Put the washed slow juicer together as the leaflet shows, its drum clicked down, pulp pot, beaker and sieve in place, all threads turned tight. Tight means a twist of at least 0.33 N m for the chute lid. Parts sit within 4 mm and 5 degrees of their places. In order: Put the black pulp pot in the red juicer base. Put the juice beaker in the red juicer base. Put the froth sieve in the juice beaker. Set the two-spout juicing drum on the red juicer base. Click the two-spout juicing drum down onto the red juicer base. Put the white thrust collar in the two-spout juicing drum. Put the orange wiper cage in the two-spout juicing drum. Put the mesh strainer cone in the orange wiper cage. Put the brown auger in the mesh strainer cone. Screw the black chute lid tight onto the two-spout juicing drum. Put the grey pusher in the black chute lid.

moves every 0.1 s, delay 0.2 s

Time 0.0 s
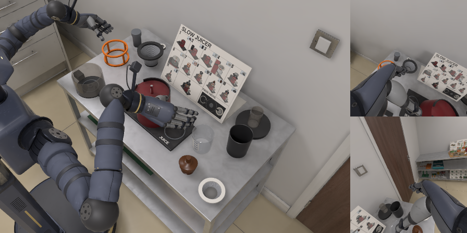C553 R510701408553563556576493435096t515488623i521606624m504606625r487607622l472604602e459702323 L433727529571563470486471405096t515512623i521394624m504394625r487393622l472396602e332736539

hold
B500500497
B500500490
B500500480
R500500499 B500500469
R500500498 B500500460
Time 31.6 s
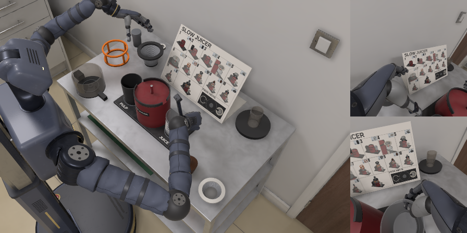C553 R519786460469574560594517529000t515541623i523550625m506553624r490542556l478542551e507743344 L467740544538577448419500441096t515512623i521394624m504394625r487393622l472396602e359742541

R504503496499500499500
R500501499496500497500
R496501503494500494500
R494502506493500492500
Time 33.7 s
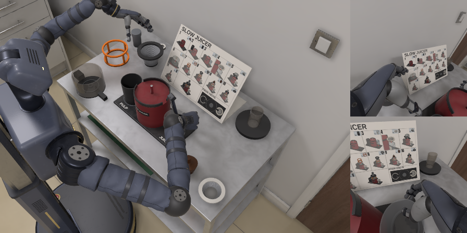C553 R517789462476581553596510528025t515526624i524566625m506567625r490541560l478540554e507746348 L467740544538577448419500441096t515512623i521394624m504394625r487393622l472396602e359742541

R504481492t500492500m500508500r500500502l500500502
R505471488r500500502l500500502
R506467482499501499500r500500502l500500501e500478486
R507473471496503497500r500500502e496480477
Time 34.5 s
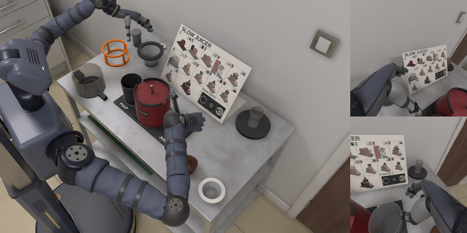C553 R522774445483586548597507521043t515518624i524575625m506576625r490540565l478539559e506735337 L467740544538577448419500441096t515512623i521394624m504394625r487393622l472396602e359742541

R507499451489508495500
R507500451489508496500 L500500500
R508502451489509496500
R508506452488509495500
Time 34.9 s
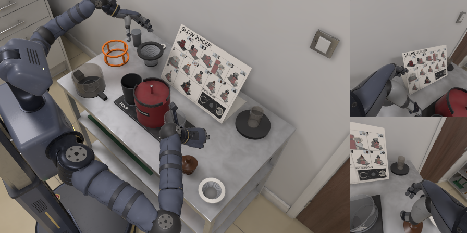C553 R526773423495593536600502508043t515518624i524576625m506576625r490540566l478539559e499731324 L467740544538576448419500441096t515512623i521394624m504394625r487393622l472396602e359742541

R507512454487509495500
R506521457487509496500
R506528461487510496500
R505532468488509497500
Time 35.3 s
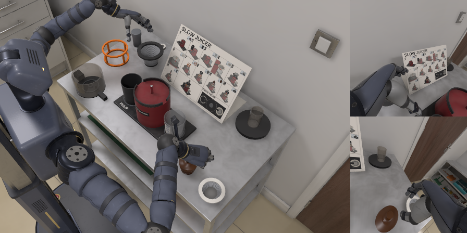C553 R529777402505598519600495495043t515518624i524576625m506576625r490540566l478539559e492729314 L467740544538577448419500441096t515512623i521394624m504394625r487393622l472396602e359742541

R504532476490507498500
R502527484492506498500
R501520490494504498500
R501511496497502499500
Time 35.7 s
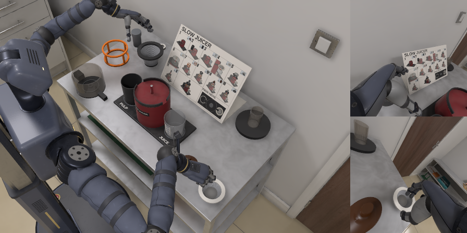C553 R532791388511599502598490484043t515518624i524576625m506576625r490540566l478539559e490730312 L467740544538577448419500441096t515512623i521394624m504394625r487393622l472396602e359742541

hold
hold
hold
R499507500t500505500i500496500m500495500
R500514500
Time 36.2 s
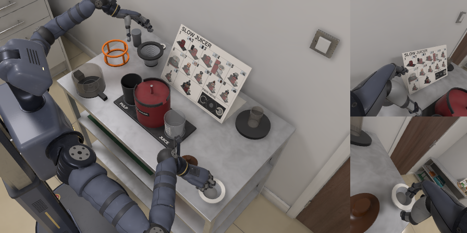C553 R532795386512599498598488481043t515518624i524576625m506576625r490540566l478539559e491732314 L467740544538577448419500441096t515512623i521394624m504394625r487393622l472396602e359742541

R500517500t500505500i500496500
R501516500t500504500i500496500m500495500e503501503
R501514499t500504500i500496500
R501509500t500504500i500496500m500495500
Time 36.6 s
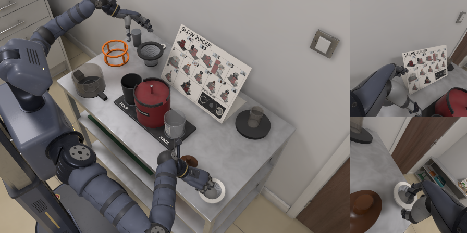C553 R532799386512599498598488482035t515522624i524572625m506571625r490540566l478539559e492733314 L467740544538577448419500441096t515512623i521394624m504394625r487393622l472396602e359742541

R500505500t500504500i500496500m500495500
Rt500504500i500496500m500495500
Rt500504500i500496500m500495500
Rt500505500i500496500m500495500
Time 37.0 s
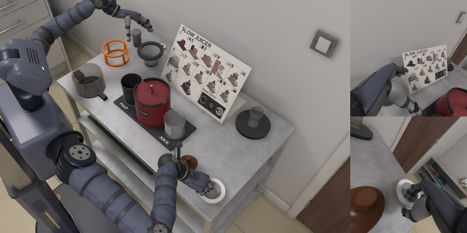C553 R532804386512599498598488482026t515526624i524568625m506566625r490540566l478539559e493734315 L467740544538577448419500441096t515512623i521394624m504394625r487393622l472396602e359742541

Rt500504500i500496500m500495500
Rt500505500i500496500m500495500
Rt499500500i500496500m500500499
Ri500495500m500501500
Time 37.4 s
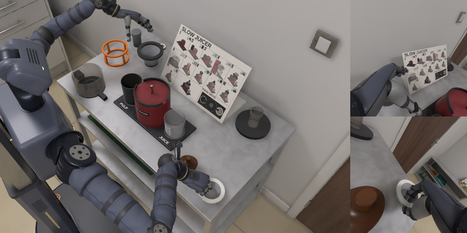C553 R532804386512599498598488482015t515531625i524562625m506560625r490540566l478539559e493734315 L467740544538577448419500441096t515512623i521394624m504394625r487393622l472396602e359742541

Rt500506499i499499500m500497499
Rt502515496i499497499m500492498r500500498l501500498
R500499500i499497498r500500497
R500490500t502515495i499494498m499492497l501501497
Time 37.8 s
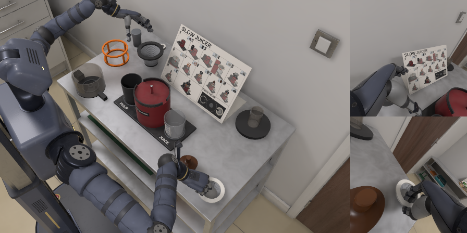C553 R532804386512599498598488482013t515531625i524558626m506560625r490540566l478539559e493734315 L467740544538577448419500441096t515512623i521394624m504394625r487393622l472396602e359742541

R499478501500499500500t501515495i499493497m499492496r500500497
R497466505500495500500t501515495m499491496r500500497l501500498
R494459511500490500500i499492497l500500498
R492459515500485500500t501516495r500500497l500500498
